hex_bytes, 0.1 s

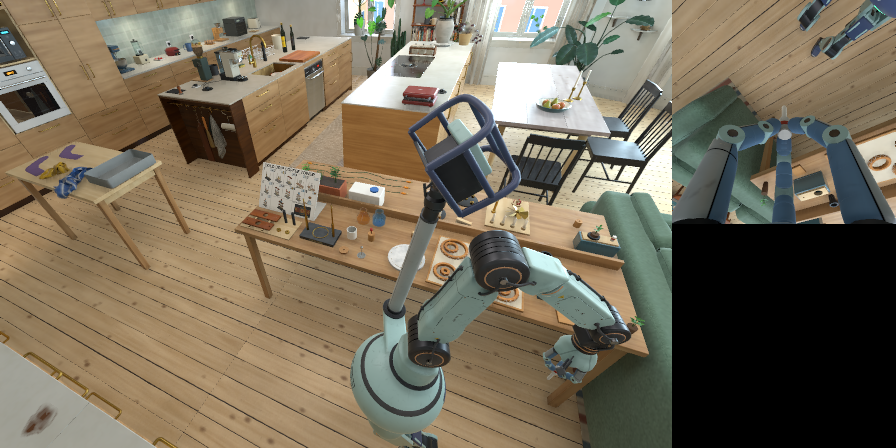R 615 936 378, 1 100 0, -10 0 100, 10, tips 0 -13 146, 12 7 146, -11 7 146. Base. Camera 1236, -3 66 75, 100 5 0

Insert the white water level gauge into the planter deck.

800800800800800800FFF8008008008008008008008008009838158AE
